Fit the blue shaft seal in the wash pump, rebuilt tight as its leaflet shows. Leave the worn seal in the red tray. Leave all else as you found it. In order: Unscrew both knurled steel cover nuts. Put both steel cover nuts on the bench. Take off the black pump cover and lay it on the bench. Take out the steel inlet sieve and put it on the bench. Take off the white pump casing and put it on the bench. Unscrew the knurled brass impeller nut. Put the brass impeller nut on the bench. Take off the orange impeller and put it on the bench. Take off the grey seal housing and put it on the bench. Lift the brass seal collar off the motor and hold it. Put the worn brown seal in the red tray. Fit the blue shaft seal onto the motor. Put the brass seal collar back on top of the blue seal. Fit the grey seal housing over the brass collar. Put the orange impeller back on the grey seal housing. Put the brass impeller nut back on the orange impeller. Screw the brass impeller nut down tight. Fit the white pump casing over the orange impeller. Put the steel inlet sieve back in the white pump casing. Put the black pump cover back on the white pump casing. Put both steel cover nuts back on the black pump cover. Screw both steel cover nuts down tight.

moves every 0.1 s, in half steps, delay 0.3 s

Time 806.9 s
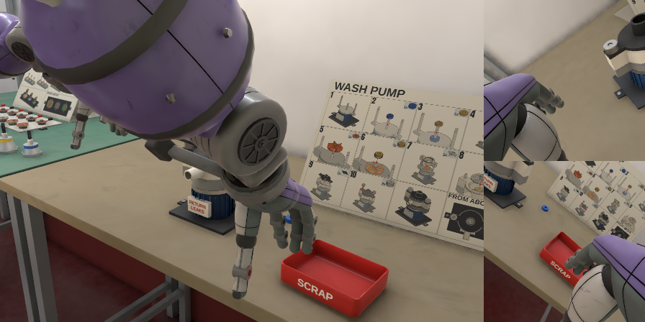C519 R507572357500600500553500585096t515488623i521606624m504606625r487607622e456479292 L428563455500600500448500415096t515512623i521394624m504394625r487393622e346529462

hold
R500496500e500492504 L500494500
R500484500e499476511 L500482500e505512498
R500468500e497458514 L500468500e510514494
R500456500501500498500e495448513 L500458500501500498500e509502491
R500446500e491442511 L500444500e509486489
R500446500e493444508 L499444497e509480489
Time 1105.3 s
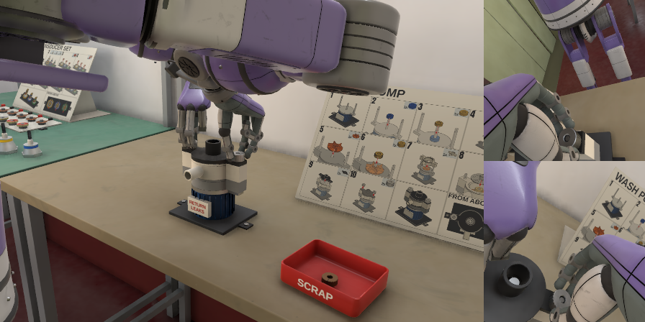C519 R498567445500600499557501582023t514527625i524566625m505565625r490543555e531509362 L473567463500600501498499600023t514472624i524435625m506434625r490457556e407506465

R502496501501416503500t501500500 L499498502498416499500t500501500r500501505
R503498499501426503500r500500504 L502500501499424497500t500499500m500498501r500501505e441474508
R504500500502430501500 L502500501501428498500r500501504
R502498501502428501500 L500500500500428500500e466452504
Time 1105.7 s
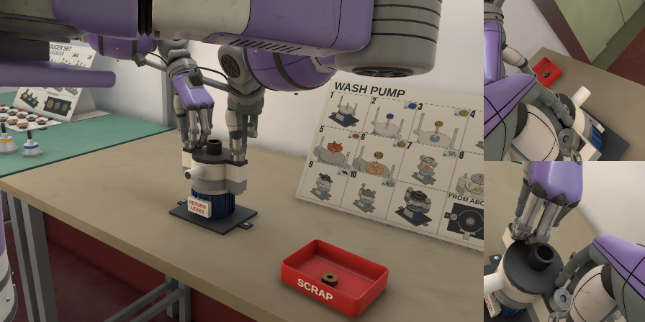C519 R498567444501600499488501599032t514523624i524569625m506569625r490540563e534501355 L473567463499600500432499573031t515477624i524431625m506433624r490458561e387505469

R499500502500430500500r500500501 L498500499500430500500i499499500
R499500502500430500500e488518534 L498498499500432500500
R500500500500432500500 L499500497498434499500e487498499
R498500499500434500500 L501500498498434499500e485538498
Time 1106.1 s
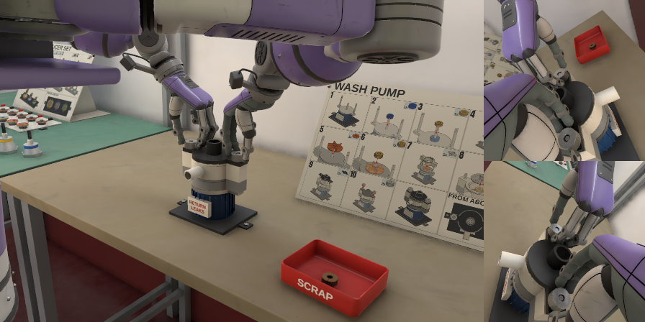C519 R498567444500600500440501580031t515524624i524569625m506570625r490540565e533502358 L473567463499600500404499529031t515476624i524431625m506430625r490460566e380496470

R498500499500428500500 L502500501500426500500e490562497
R500500500500410500500 L501500503502408501500
R499500502500396500500 L501500503503396499500
R499500502498388499500 L503498502503388499500
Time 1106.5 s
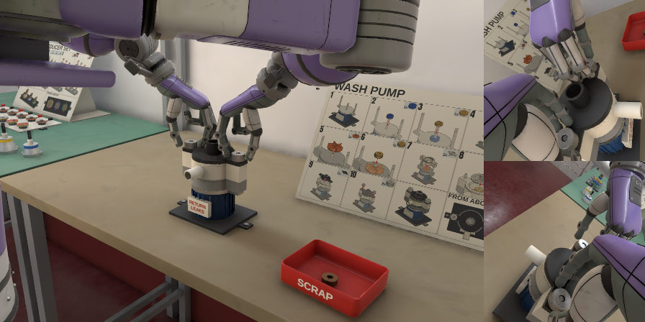C519 R498566444500600500409500542030t515524624i524569625m506569625r490540566e529506367 L473567463499600499402499481031t515476624i523430625m506430625r490460566e378500470

R500502500499396497500e429492593 L502498501501396498500
R500500500499418497500 L500500500502416501500
R500498500499442497500 L500500500502442501500
R503500499499470497500 L500502500501470503500
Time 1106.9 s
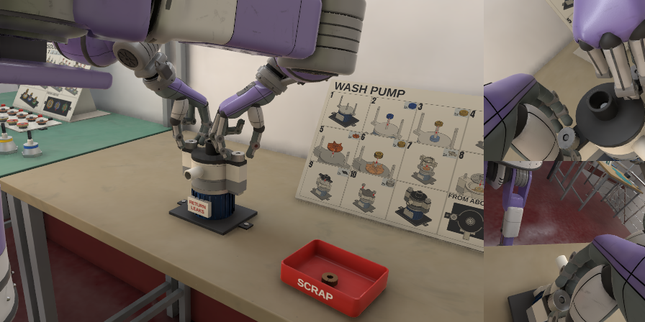C519 R498566444499600501405499469031t515524624i524569625m506570625r490540566e516507386 L474566463500600499441499419031t515476624i523430625m506430625r490460566e389508468

hold
R502500501499500497500
R500500500
hold
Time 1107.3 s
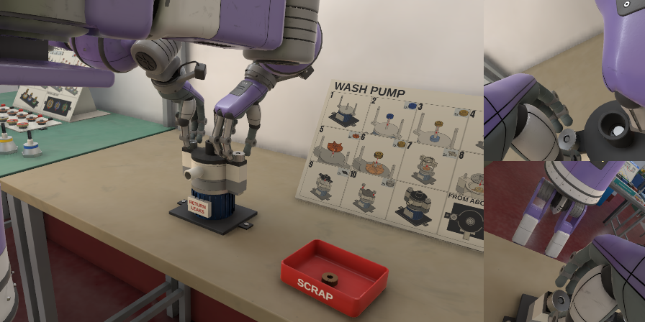C519 R498566444499600500421500438031t515524624i524569625m506570625r490540566e511506392 L474566463501600500473500404031t515476624i523430625m506430625r490460566e396511467

Rt500504500i499497500m500496500 Lt500496500i500503500m500505500
Ri499496500 Lt500495500
R500502500500502500500t500504500i500496500m500496500 L500500500500502500500i500504500m500506500
Rt500503500i500496500m500496500 Lt500496500i500504500m500505500
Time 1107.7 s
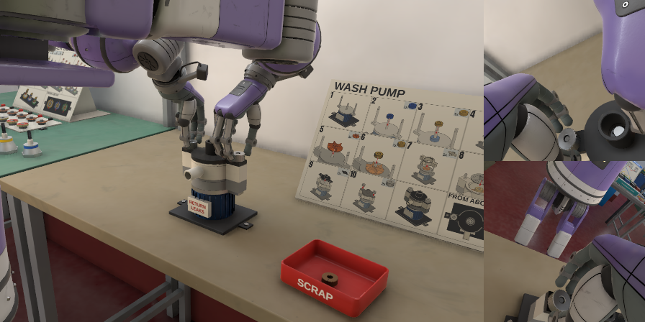C519 R498566444500600500421500439029t515525624i524569625m506569625r490540566e511506392 L473566463500600500473500404029t515475624i523431625m506431626r490460566e396511467

R500500500500504500500t500499500i500496500m500496500 L500500500500504500500t500501500m500506500
R500500500500506500500i500496500m500495500 L500500500500506500500i500504500m500500499
R500500500500514500500t500503500i500499500m500499500 L500500500500514500500i500504500e490490506
R500500500500524500500t501513497i499495498m500495497r500500498 L499500497500524500500i500504500
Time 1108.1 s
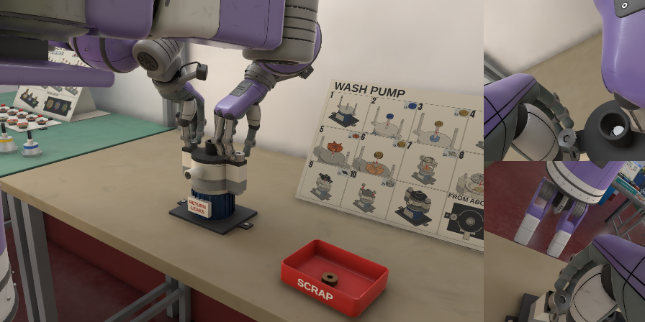C519 R498566444500600500420500440022t515527624i524563625m506563625r490540566e511506392 L474566463500600500470500405022t515473625i523436625m506437626r490460566e396510467

R502500501500542500500t502522493i498491496m499491495r500500497e532498467 L501500498500542500500t500492498i500502499m500505498
R500500500500568500500t504527490i498488496m499488494r500500497 L500500500500568500500t501484496i499505498m500508498r500500497
R500498500500588500500m499488495r500500497 L498500499498586499500t501486496
R501498498502596501500i498486496m499487495r500500497e559500414 L498500499498592499500t500484495i499507498m500508497r500500497e435474505
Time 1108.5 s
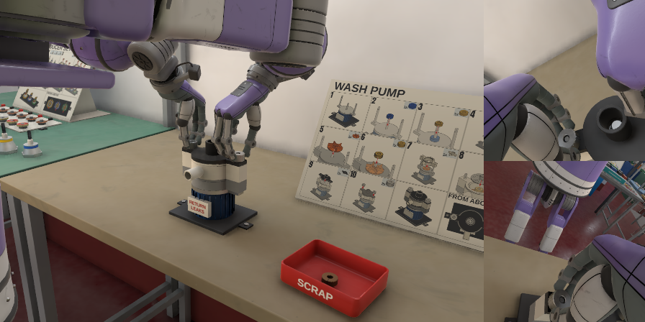C519 R498567444501600500408500461018t514530624i523563625m506562625r490540564e515506388 L474567463500600500448500414019t516472624i524438625m506438625r490460566e392509468

R501498498502596501500r500500497 L500500500500594500500t500482494i499509497m500510496r500500497
R500498500502590501500m500488495r500501497 L500500500500590500500t500479493i499510496m500511495
R500500500501586503500e535486430 L498500499498584499500t500477492i498511496m499512495r500500497e486464504
R500500500502580501500t504526490i498487495r500501497 L499500502498578499500t501474490i498512496m499514494r500499497
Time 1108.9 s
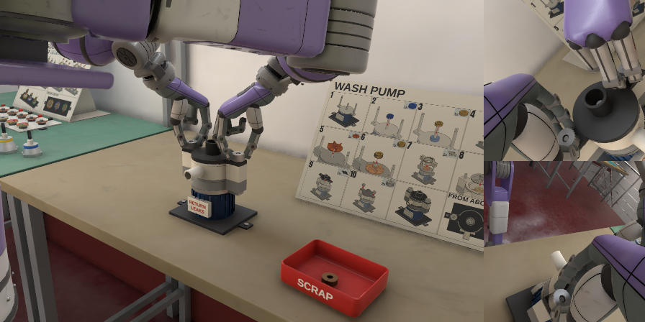C519 R498567444501600500402501520017t514530624i524562625m505562625r490540560e527506371 L473567463499600500409499458018t516470624i524438625m506438625r490460562e379504470

R501498498502576501500 L499500502498572499500
R503498499500572500500 L501500503498570499500r500499498
R502500501500566500500t508526491m499486494r500501499e509464480 L502500501500566500500t498475490r500499498
R502498501500550500500 L501498498500550500500
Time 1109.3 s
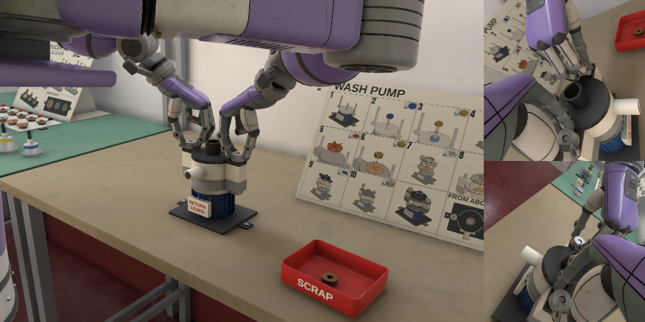C519 R498567444500600500430501571017t511530623i524561625m506563625r490542557e533502359 L473567463500600500401500513017t518470624i524438625m506438625r490459558e378499470

R502498501502528501500 L501498498500528500500
Rt511526490i498489496m499485493r500501500
Lt495475490m500511494r500499499
hold
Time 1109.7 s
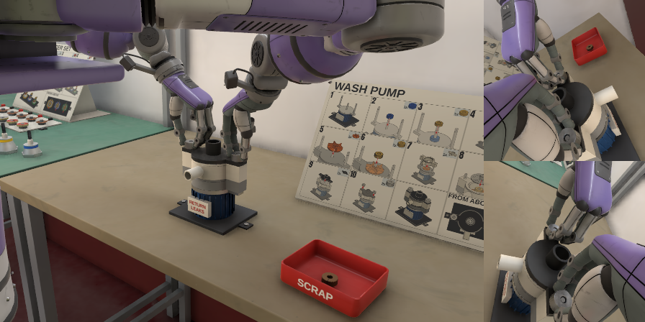C519 R498567444500600500459500591017t510530624i524560624m506563625r490543556e534497356 L473567463500600500412500547017t519470624i524437625m506439625r490458556e382503470

Rt506515496i498494498m499491497 Lt497486496i499508498m500506498
Rt499501500i500499500m500499500 Lt500499500i500501500m500501500r500501501
Rt498499500i500501500m500501500 Lt500501500i500499500m500499500
Rt499499500i500502500m500501500 Lt500501500i500498500m500498500
Rt499499499m500502499 Lt499501500i500498500m500498500
Rt499498500i500502500m500502500 Lt499502500i500497500m500497500
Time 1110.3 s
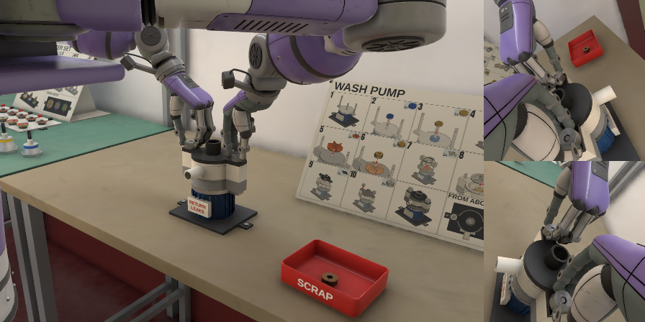C519 R498566444499600500459500591019t512528624i525561625m507564626r490543556e534497356 L474566463500600500412500547019t520472624i524436626m506439625r490457556e382503470

Rt501493500i500508500m500507500r500498503 Lt498507500i500493500m500490500r500501503
Rt503488500i500516500m500512500r500499505 Lt497512500i500489500m500486500r500501505
Rt503491500i499513500r500499505 Lt497509500i500491500r500502506
Rt502495500i499506500r500499505 Lt497504500r500501505
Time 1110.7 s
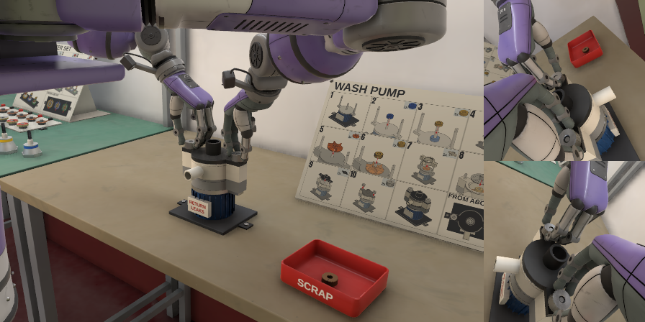C519 R498566444500600500459500591024t511526624i525564625m507567626r490543556e534497356 L474566463500600500412500547025t519474624i524433625m506435625r490458557e382503470

Rm500501500r500499504 Li500498500m501498500r500500504
Rt501499501r500499504 Li500498500
R500492500 L500492500i500498500
R500476500t501500500 L500476500r500500501
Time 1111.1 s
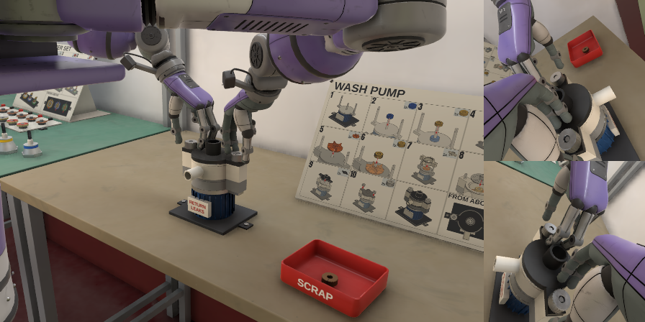C519 R498566444500600500459500591047t514516624i524578625m507578625r490541563e534497356 L473566463500600500412500548046t516484624i524424625m506423625r490460564e382503470

R502462497500502500500 L500466500500496500500i500498500
R507456492500510500500 L498468499500490500500i500499500
R517456482500520500500 L492470502500482500500i500501500
R533458461500528500500e510470449 L482468508500474500500i500501500e468468500
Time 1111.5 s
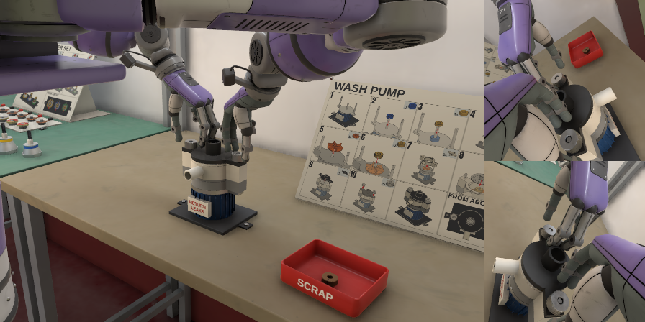C519 R498562444500600500460500592047t515516624i524577625m507578625r490540566e534495355 L473562463500600500412500547047t515484624i524422625m507422625r490460566e381501470

R546464443500534500500 L470466513500468500500
R553474433500538500500 L461470517500464500500
R556486433498536499500 L455480519500464500500
R558492434498536499500 L454486520500464500500
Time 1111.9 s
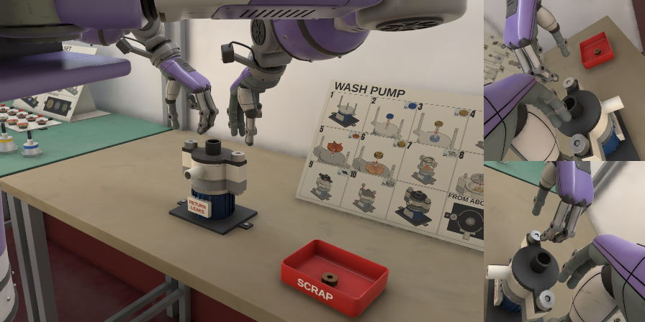C519 R503554439500600500475500597047t515516624i524577625m507578625r490540566e536490344 L471557464500600500406500533047t515484624i524422625m507422625r490460566e375495470

R551496441499532502500 L453488519498464499500
R537498454499524502500 L452490521498464499500
R523500471498514499500 L453494519499464502500
L452496521499464502500e453490485
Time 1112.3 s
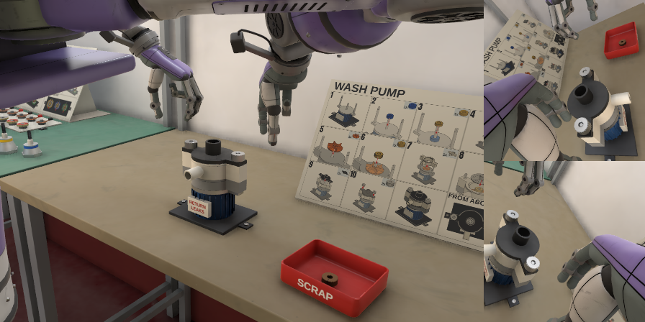C519 R515551424500600500502500600047t515516624i524577625m507578625r490540566e536491327 L461552468500600500400500507047t515484624i524422625m507422625r490460566e363492468

Re500494500 L453498522500464500500
R500500500500500500500 L454500520500466500500
R500498500 L458498518500470500500
L470500513499478502500
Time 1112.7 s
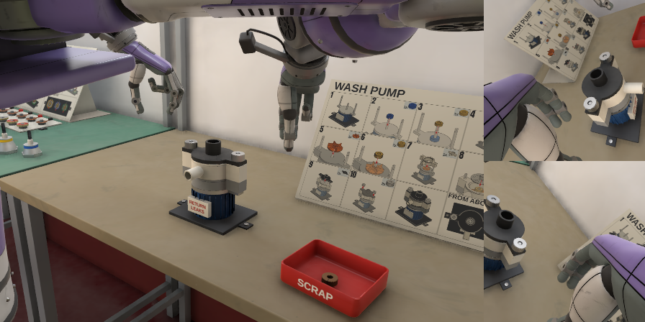C519 R519551419500600500510500599047t515516624i524577625m507578625r490540566e536491323 L450551473501600500403500477047t515484624i524422625m507422625r490460566e352491465

L482500508501486503500
L494500503
L497500501500498500500
hold
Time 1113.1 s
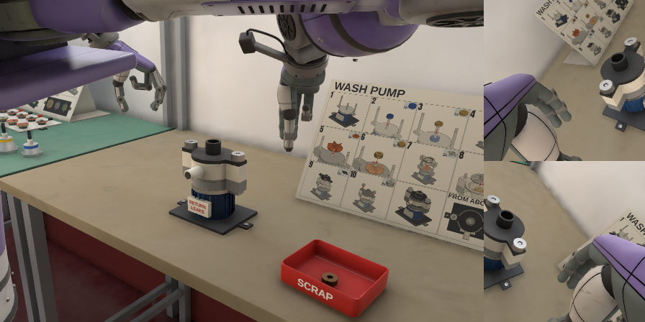C519 R519551419500600500511500599047t515516624i524577625m507578625r490540566e536491323 L443551476500600499408500462047t515484624i524422625m507422625r490460566e346491462

hold
hold
hold
hold
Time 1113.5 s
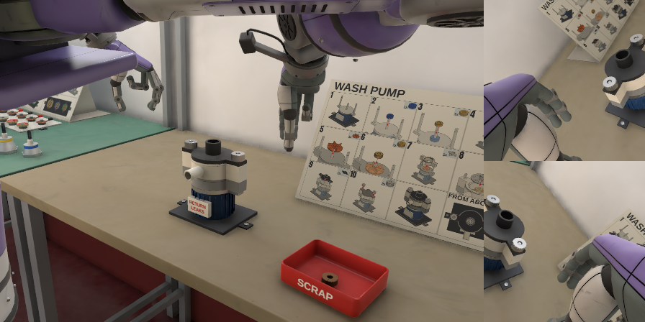C519 R519551419500600500510500599047t515516624i524577625m507578625r490540566e536491323 L443551476500600500408500460047t515484624i524422625m507422625r490460566e346491462

hold
hold
hold
hold
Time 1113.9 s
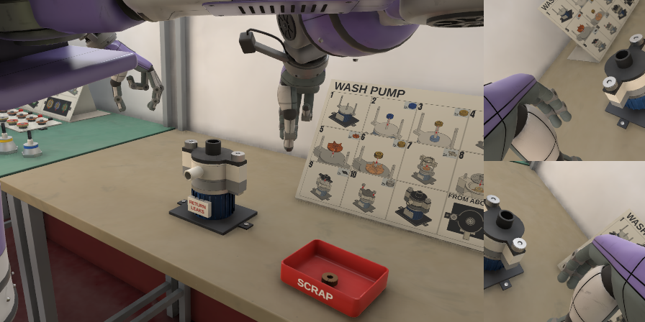C519 R519551419500600500510500599047t515516624i524577625m507578625r490540566e536491323 L443551476500600500408500460047t515484624i524422625m507422625r490460566e346491462

hold
hold
hold
hold
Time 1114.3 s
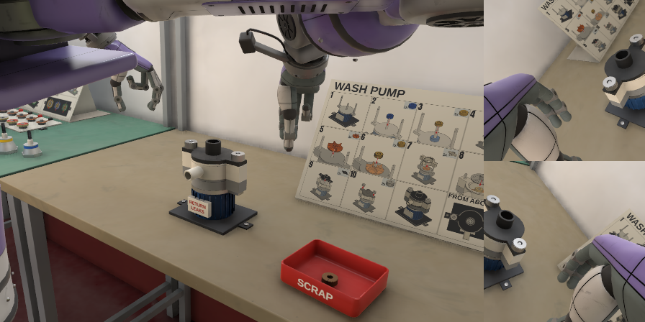C519 R519551419500600500510500599047t515516624i524577625m507578625r490540566e536491323 L443551476500600500408500460047t515484624i524422625m507422625r490460566e346491462

done
